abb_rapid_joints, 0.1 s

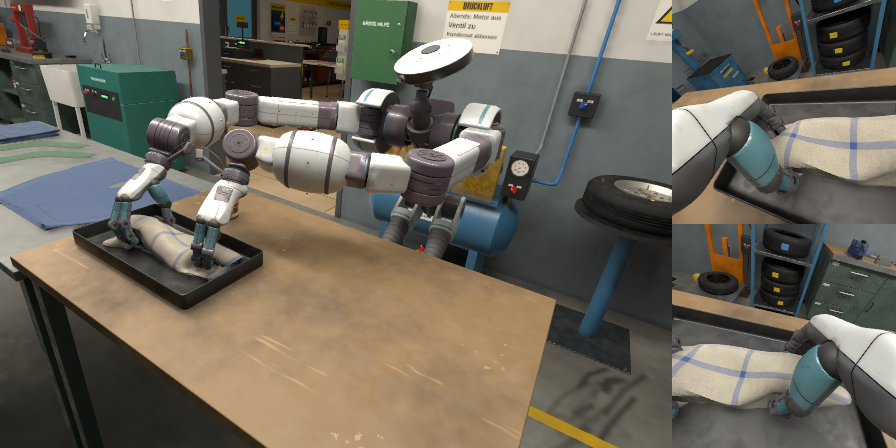R joints 132 52 -96 77 83 -50 46, 969 -355 40, 6 31 -95, 98 -20 -1, 67, tips 21 15 153, 30 101 154, 6 102 154. L joints 126 1 -85 66 48 -88 99, 940 -186 37, 12 -15 -98, -85 -53 -2, 67, tips 21 -14 153, 30 -101 154, 6 -102 154. Torso joints 268. Base. Camera 1481 464 515, -78 -45 -43, -53 85 7
T_ROB_R: MoveAbsJ [132.0,52.5,-95.9,76.9,82.7,-49.7,46.2], vmax, fine, tool0;
T_ROB_R: g_MoveTo 66.6;
T_ROB_R: Set_thumb [21.2,14.5,153.3];
T_ROB_R: Set_index [29.6,101.2,154.4];
T_ROB_R: Set_middle [5.8,101.7,154.4];
T_ROB_L: MoveAbsJ [125.6,1.2,-84.8,65.6,47.8,-88.3,98.9], vmax, fine, tool0;
T_ROB_L: g_MoveTo 66.6;
T_ROB_L: Set_thumb [21.3,-14.4,153.4];
T_ROB_L: Set_index [30.0,-101.1,154.5];
T_ROB_L: Set_middle [5.7,-101.7,154.4];
Set_torso [267.7];
Set_base [0.0,0.0,0.0];

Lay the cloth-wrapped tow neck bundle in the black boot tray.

T_ROB_R: MoveAbsJ [133.1,52.9,-94.7,76.4,83.8,-51.7,44.7], vmax, fine, tool0;
T_ROB_R: g_MoveTo 66.2;
T_ROB_R: Set_thumb [21.3,14.6,153.4];
T_ROB_R: Set_index [29.6,100.9,154.4];
T_ROB_R: Set_middle [5.8,101.5,154.3];
T_ROB_L: MoveAbsJ [126.7,1.7,-83.6,66.4,48.4,-89.9,98.1], vmax, fine, tool0;
T_ROB_L: Set_thumb [21.3,-13.7,153.3];
T_ROB_L: Set_index [30.2,-101.8,154.5];
T_ROB_L: Set_middle [5.8,-102.4,154.4];
